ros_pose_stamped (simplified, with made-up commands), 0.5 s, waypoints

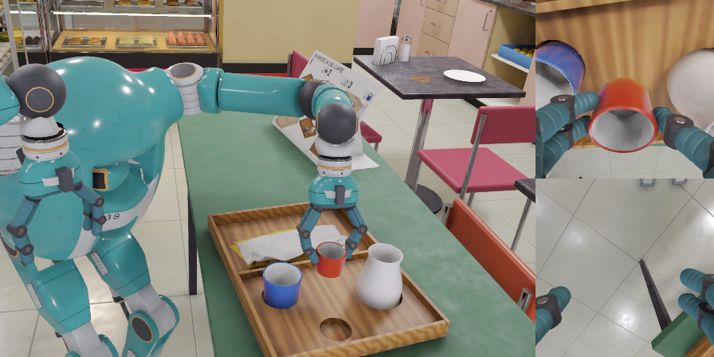R 342 -271 996, 0 1 -100, 0 100 1, 92, tips 0 -55 145, 12 54 146, -12 54 146. L 615 87 915, 19 -17 -97, 68 74 0, 45, tips 0 31 145, 12 -29 146, -12 -33 147. Base. Camera 973 -614 1466, -52 71 -47, 79 61 6
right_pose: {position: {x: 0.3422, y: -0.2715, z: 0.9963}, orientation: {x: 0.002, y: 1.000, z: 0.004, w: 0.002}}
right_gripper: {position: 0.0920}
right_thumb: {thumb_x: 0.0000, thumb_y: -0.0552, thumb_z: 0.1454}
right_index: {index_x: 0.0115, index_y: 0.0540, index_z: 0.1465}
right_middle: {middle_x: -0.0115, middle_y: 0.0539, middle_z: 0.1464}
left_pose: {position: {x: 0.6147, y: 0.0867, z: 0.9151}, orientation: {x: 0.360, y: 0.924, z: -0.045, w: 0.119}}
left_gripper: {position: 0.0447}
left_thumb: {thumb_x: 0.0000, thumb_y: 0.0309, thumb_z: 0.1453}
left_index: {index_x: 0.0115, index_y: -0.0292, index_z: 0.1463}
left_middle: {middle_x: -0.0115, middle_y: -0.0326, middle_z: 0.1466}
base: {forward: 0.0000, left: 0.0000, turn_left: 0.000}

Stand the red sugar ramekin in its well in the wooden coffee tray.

right_pose: {position: {x: 0.3420, y: -0.2714, z: 0.9961}, orientation: {x: 0.002, y: 1.000, z: 0.004, w: 0.002}}
right_gripper: {position: 0.0924}
right_thumb: {thumb_x: 0.0000, thumb_y: -0.0554, thumb_z: 0.1454}
right_index: {index_x: 0.0115, index_y: 0.0544, index_z: 0.1464}
right_middle: {middle_x: -0.0115, middle_y: 0.0543, middle_z: 0.1463}
left_pose: {position: {x: 0.6689, y: 0.0265, z: 0.8847}, orientation: {x: 0.359, y: 0.924, z: -0.045, w: 0.122}}
left_gripper: {position: 0.0302}
left_thumb: {thumb_x: 0.0000, thumb_y: 0.0156, thumb_z: 0.1417}
left_index: {index_x: 0.0115, index_y: -0.0186, index_z: 0.1436}
left_middle: {middle_x: -0.0115, middle_y: -0.0207, middle_z: 0.1437}
base: {forward: -0.0001, left: 0.0000, turn_left: 0.000}
